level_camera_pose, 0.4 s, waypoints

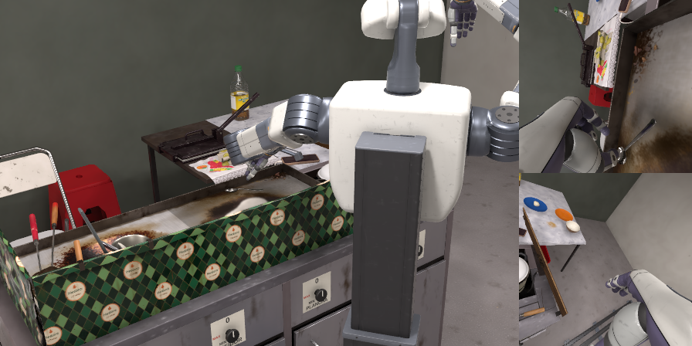R 561 436 1891, 0 100 0, 31 0 95, 96, tips 15 -12 123, 21 106 124, 4 106 125, -13 107 122, -28 104 102. L -75 938 2073, -57 82 -7, 13 0 -99, 12, tips 15 -28 124, 15 -66 126, 7 -44 75, -10 -40 66, -21 -39 59. Base. Camera 1236, -2 41 91, 100 4 0
R640609723500600500531500595096t500500500i500500500m500500500r500500500l500500500 L481734768443582493513500401012t500500500i500500500m500500500r500500500l500500500 B500500500

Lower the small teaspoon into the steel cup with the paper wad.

L481738768444582492514500401012
